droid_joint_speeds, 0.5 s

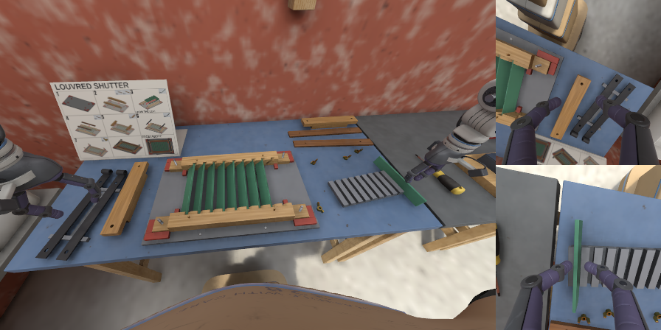R joints 115 62 -134 63 -74 20 -7, 365 -600 76, 0 0 -100, -12 99 0, 18, tips 0 -17 146, 0 17 147. L joints 143 54 -130 126 -77 26 90, 307 360 188, 0 0 -100, -43 90 0, 53, tips 0 35 146, 0 -35 146. Torso joints 514. Base. Camera 97 -9 530, 65 -7 -76, -10 -99 0

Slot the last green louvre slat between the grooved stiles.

[-0.19, -0.01, 0.03, -0.04, 0.16, 0.00, 0.04, 0.96, 0.000, 0.017, 0.000, 0.000, -0.013, 0.000, 0.00, 0.00, 0.00, 0.00, 0.00, 0.00, 0.00, 0.57, 0.000, 0.000, 0.000, 0.000, 0.000, 0.000, 0.000, 0.000, 0.000, 0.000]
